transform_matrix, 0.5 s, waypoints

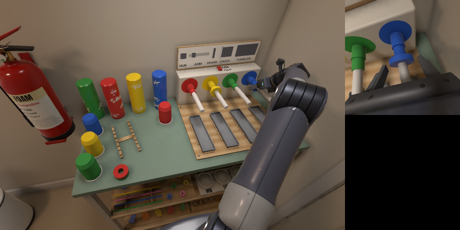R 636 -452 137, 69 0 -73, 1 -100 1, 76. Base. Head -12 44. Camera 21 135 637, 70 -15 -70, -21 -98 0
matrix: 0.728 0.008 0.686 0.636 0.011 -1.000 0.000 -0.452 0.686 0.008 -0.728 0.137; gripper: 0.076
base: 0.000 0.000 0.000
head: -0.210 0.768

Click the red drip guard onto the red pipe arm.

matrix: 0.762 0.009 0.648 0.615 0.004 -1.000 0.009 -0.439 0.648 -0.004 -0.762 0.173
